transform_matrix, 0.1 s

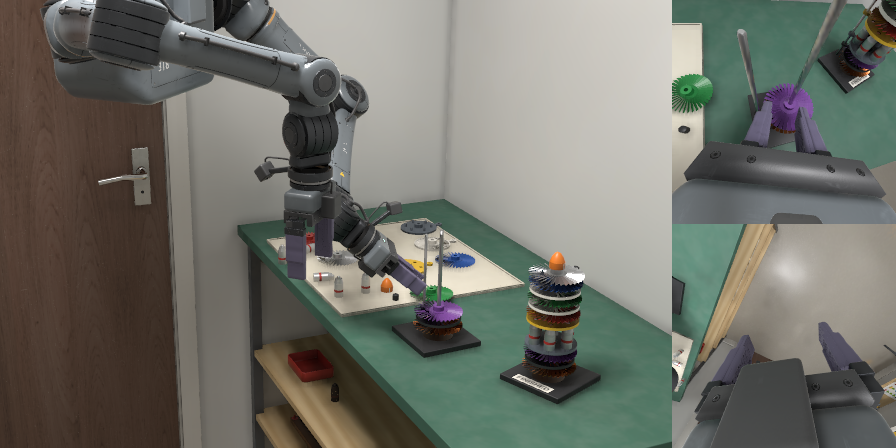R 464 -267 309, 0 0 -100, 0 -100 0, 94. L 511 141 122, 70 32 -64, 42 -91 1, 34. Base. Camera 1068 -1631 893, -36 87 -33, 92 38 0
right matrix: 1.000 -0.001 0.000 0.464 -0.001 -1.000 0.000 -0.267 0.000 0.000 -1.000 0.309; gripper: 0.094
left matrix: 0.582 0.418 0.698 0.511 0.272 -0.908 0.317 0.141 0.767 0.006 -0.642 0.122; gripper: 0.034
base: 0.000 0.000 0.000

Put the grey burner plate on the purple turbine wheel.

right matrix: 1.000 0.000 0.000 0.464 0.000 -1.000 0.000 -0.266 0.000 0.000 -1.000 0.309
left matrix: 0.583 0.420 0.695 0.480 0.272 -0.908 0.320 0.177 0.766 0.002 -0.643 0.126
